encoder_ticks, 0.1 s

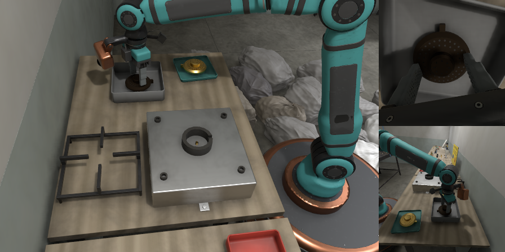R joints 8 15 92 0 73 -44, 790 -103 43, 0 0 -100, -59 81 0, 62. Camera 616 717 666, -1 -70 -72, -100 -5 7
2140,2214,3095,2051,2878,1547,62

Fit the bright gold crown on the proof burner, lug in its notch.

2157,2186,3093,2051,2909,1476,62
